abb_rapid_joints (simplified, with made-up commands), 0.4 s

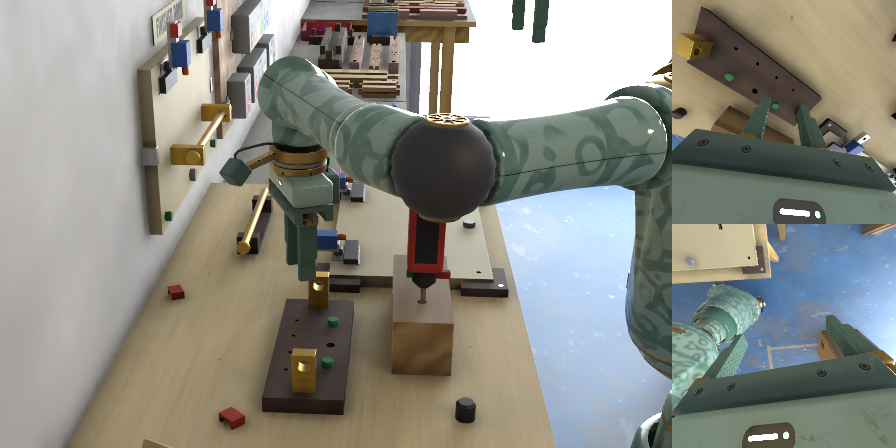R joints 124 65 -85 105 -130 146 -49, 438 -344 281, -1 1 -100, 57 -82 -1, 110. L joints 105 65 -94 104 -123 109 52, 487 351 108, 0 0 -100, 74 -68 0, 38. Torso joints 269. Base. Camera -49 1260 593, 44 -81 -38, -88 -47 0
T_ROB_R: MoveAbsJ [124.1,64.6,-85.4,105.3,-130.5,146.0,-48.5], v10, fine, tool0;
T_ROB_R: g_MoveTo 110.0;
T_ROB_L: MoveAbsJ [105.2,64.6,-94.3,103.8,-122.8,108.6,51.8], v10, fine, tool0;
T_ROB_L: g_MoveTo 38.5;
Set_torso [268.8];
Set_base [0.0,0.0,0.0];

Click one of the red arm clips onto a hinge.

T_ROB_L: MoveAbsJ [102.0,75.4,-94.2,93.5,-123.2,105.8,47.8], v400, fine, tool0;
Set_base [0.1,0.1,0.0];
